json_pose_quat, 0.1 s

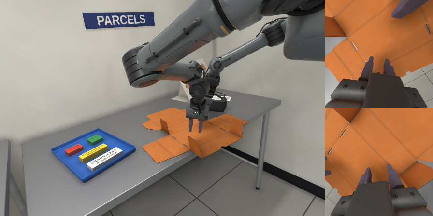R 552 -41 54, 10 30 -95, 82 -56 -9, 46. L 450 81 70, 21 -5 -98, -68 -72 -12, 32. Base. Camera -153 585 490, 81 -46 -36, -52 -85 -9
{"right": {"position": [0.552, -0.041, 0.054], "rotation": [0.111, -0.876, -0.455, -0.116], "gripper": 0.046}, "left": {"position": [0.450, 0.081, 0.070], "rotation": [0.019, -0.922, 0.372, -0.109], "gripper": 0.032}, "base": [0.000, 0.000, 0.000]}

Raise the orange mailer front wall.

{"right": {"position": [0.553, -0.027, 0.039], "rotation": [0.119, -0.779, -0.603, -0.123], "gripper": 0.079}, "left": {"position": [0.411, 0.056, 0.068], "rotation": [0.051, -0.859, 0.497, -0.109]}}
